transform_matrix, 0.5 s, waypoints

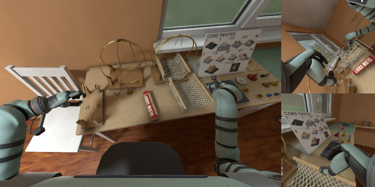R 484 -407 894, 65 17 -74, 24 -97 -1, 31, tips 13 18 104, 18 61 105, 4 61 105. L 334 235 999, 40 -59 -70, -29 64 -71, 15, tips 14 -20 91, 14 -59 92, 5 -36 62. Base. Head 0 50. Camera 130 0 1357, 54 0 -84, 0 -100 0
right matrix: 0.723 0.242 0.647 0.484 0.172 -0.970 0.171 -0.407 0.669 -0.012 -0.743 0.894; gripper: 0.031; thumb: 0.013 0.018 0.104; index: 0.018 0.061 0.105; middle: 0.004 0.061 0.105
left matrix: -0.871 -0.291 0.396 0.334 -0.485 0.643 -0.592 0.235 -0.082 -0.708 -0.701 0.999; gripper: 0.015; thumb: 0.014 -0.020 0.091; index: 0.014 -0.059 0.092; middle: 0.005 -0.036 0.062
base: 0.000 0.000 0.000
head: 0.000 0.873

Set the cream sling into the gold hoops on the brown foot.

right matrix: 0.723 0.242 0.647 0.523 0.172 -0.970 0.171 -0.395 0.669 -0.012 -0.743 0.842; thumb: 0.012 0.017 0.104; index: 0.018 0.062 0.105
left thumb: 0.014 -0.020 0.090; middle: 0.005 -0.036 0.063
